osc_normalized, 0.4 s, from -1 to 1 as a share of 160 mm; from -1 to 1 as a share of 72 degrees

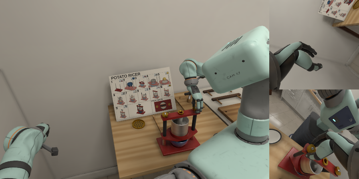R 348 -211 226, 0 0 -100, -90 43 0, 34, tips 13 16 105, 18 62 105, 3 63 105. L 520 441 272, 40 17 -90, -84 47 -28, 34, tips 12 -16 104, 18 -63 105, 4 -63 105. Base. Camera -83 376 745, 75 -44 -50, -54 -84 -7

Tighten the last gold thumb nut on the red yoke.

[0.003, 0.004, -0.005, -0.001, 0.001, 0.136, 0.16, 0.000, 0.000, 0.000, 0.000, 0.000, 0.000, 0.000, 0.000, 0.000, 0.002, 0.002, -0.002, 0.000, 0.000, 0.000, 0.15, 0.000, 0.000, 0.000, 0.000, 0.000, 0.000, 0.000, 0.000, 0.000, 0.000, 0.000, 0.000]
